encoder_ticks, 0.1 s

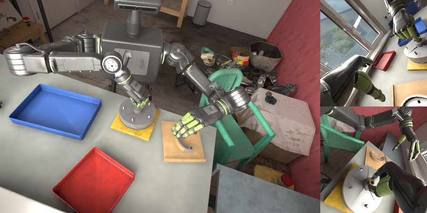R joints 108 29 -83 121 -85 60 -151, 331 45 115, 0 1 -100, 34 94 1, 6, tips 15 32 124, 15 61 126, 6 45 63, -10 43 56, -22 42 51. L joints 56 48 -14 99 102 -82 -33, 490 217 172, 28 -38 -88, -28 84 -46, 96, tips 15 12 123, 21 -106 124, 4 -106 125, -13 -107 122, -28 -104 102. Torso joints 229. Base. Camera 853 12 733, -64 16 -76, 4 99 16
3279,2374,1100,3429,1081,2736,325,6,15,32,124,15,61,126,6,45,63,-10,43,56,-22,42,51,2689,2593,1886,3174,3208,1113,1673,96,15,12,123,21,-106,124,4,-106,125,-13,-107,122,-28,-104,102,229,0,0,2048

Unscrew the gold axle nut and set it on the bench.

3309,2363,1081,3450,1030,2755,472,7,15,30,124,15,63,126,6,45,63,-10,43,56,-21,41,51,2689,2593,1887,3173,3208,1113,1673,96,15,12,123,21,-106,124,4,-106,125,-13,-107,122,-28,-104,102,229,0,0,2048
